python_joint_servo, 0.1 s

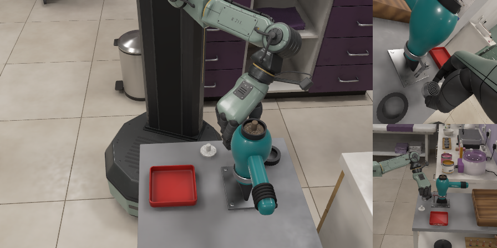R joints -59 20 74 -37 -96 90, 461 390 58, 0 0 -100, 82 -57 0, 22, tips 19 27 148, 20 82 150, 8 54 75, -14 51 67. Torso joints 753. Base. Camera 1144 485 747, -69 -23 -68, -32 95 0
arm.servo_j([-1.026, 0.355, 1.290, -0.648, -1.669, 1.571])
arm.gripper.move(0.022)
arm.move_thumb(0.019, 0.027, 0.148)
arm.move_index(0.020, 0.082, 0.150)
arm.move_middle(0.008, 0.054, 0.075)
arm.move_ring(-0.014, 0.051, 0.067)
torso.move(0.753)
base.move(0.000, 0.000, 0.000)

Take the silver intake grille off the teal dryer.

arm.servo_j([-1.026, 0.355, 1.280, -0.647, -1.660, 1.577])
arm.gripper.move(0.007)
arm.move_thumb(0.020, 0.038, 0.146)
arm.move_index(0.021, 0.073, 0.147)
arm.move_middle(0.008, 0.055, 0.075)
